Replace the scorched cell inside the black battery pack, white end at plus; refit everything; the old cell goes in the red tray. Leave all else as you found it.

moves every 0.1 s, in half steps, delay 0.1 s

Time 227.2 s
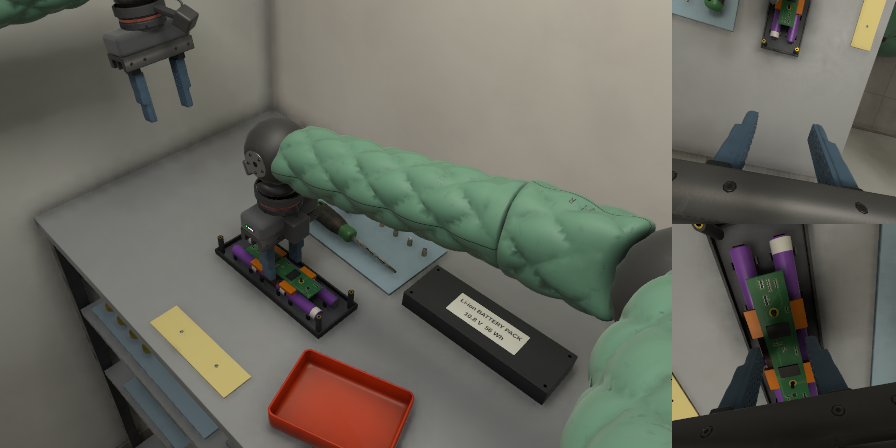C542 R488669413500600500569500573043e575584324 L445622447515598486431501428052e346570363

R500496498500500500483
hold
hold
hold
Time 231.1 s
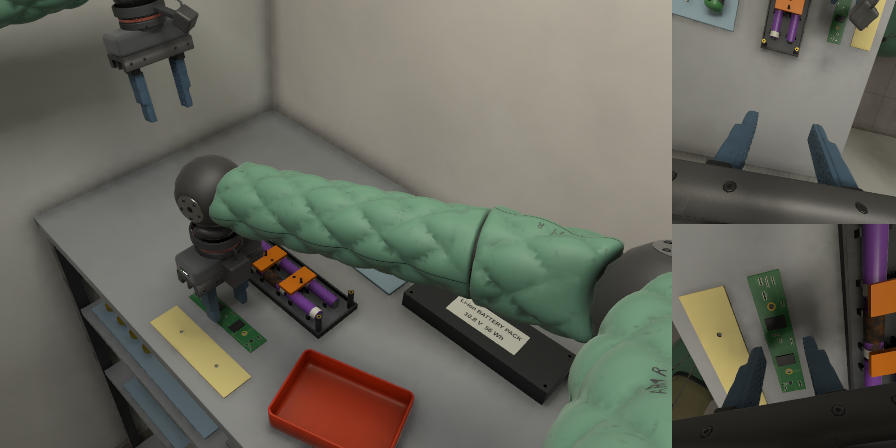C542 R470669394500600500569500573039e572588324 L445622447515598486431501428052e346570363

R568452534e526468495
R586460545500502500500e527474491
R590474546e524484487
R577484538e515490491
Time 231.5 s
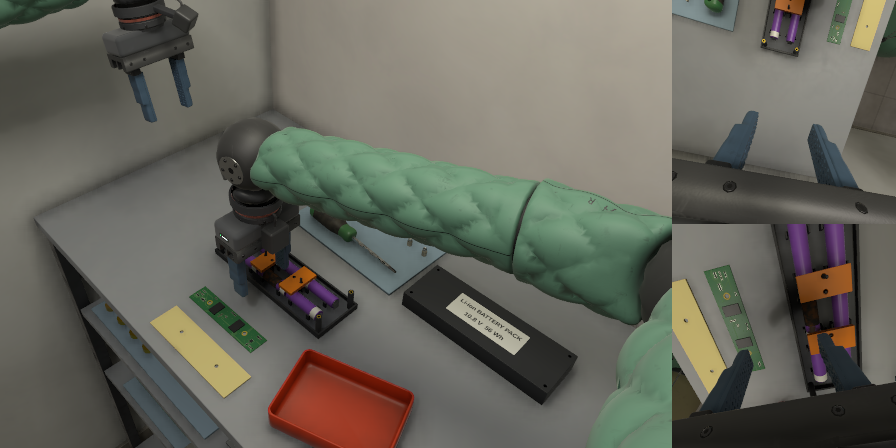C542 R484661402500600500569500572067e579581322 L445622447515598486431501428052e346570363

R554490526
R529494513
R511498504
hold
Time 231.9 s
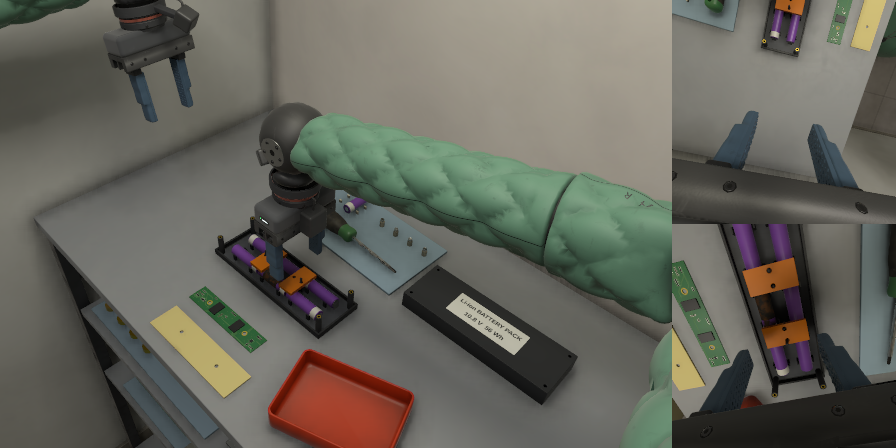C542 R495660407500600500569500572067e583579320 L445622447515598486431501428052e346570363

hold
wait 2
R498508498
R498520498
R499536496
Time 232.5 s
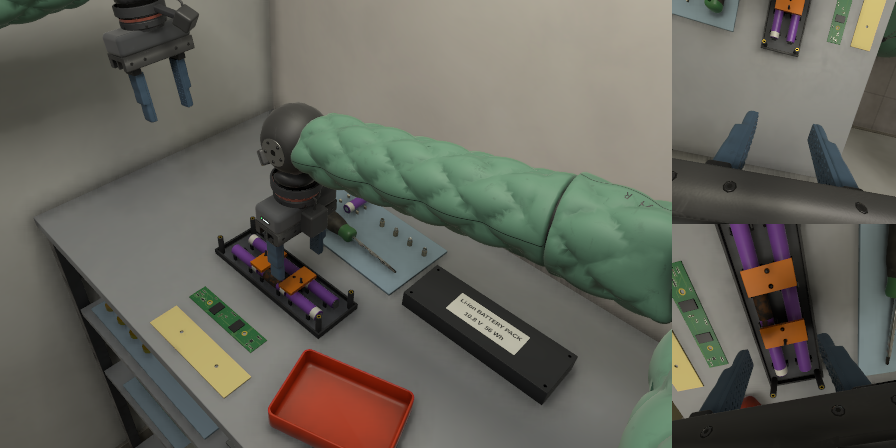C542 R495660407500600500569500572067e583579320 L445622447515598486431501428052e346570363

R500542498502498500500
R500536498
R500522498
R500508498
